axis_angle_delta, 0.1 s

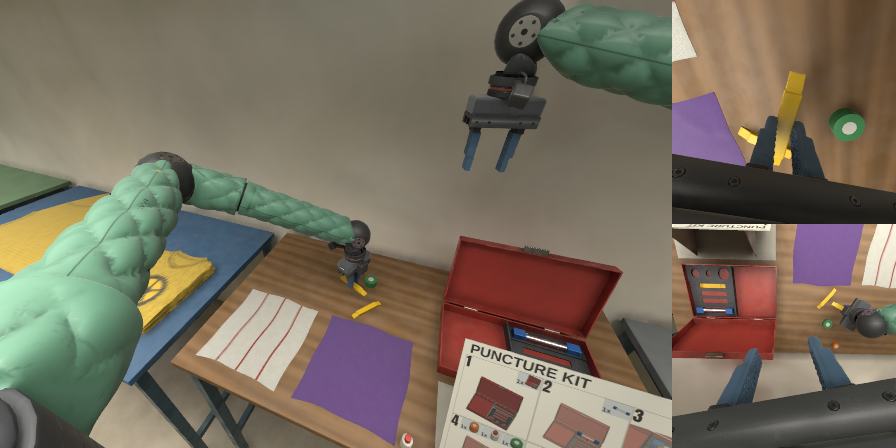R 703 -68 565, 0 0 -100, -25 97 0, 54. L 756 200 78, 1 1 -100, 91 -42 0, 17. Base. Camera 141 32 757, 77 29 -56, 35 -94 0

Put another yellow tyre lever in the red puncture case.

right position: 0.1 0.0 0.0; rotation: 1.00 0.03 -0.04 0.1
left position: -2.9 -4.3 0.8; rotation: -0.09 0.26 0.96 2.1; gripper: 0.0
base: 0.0 0.0 0.0
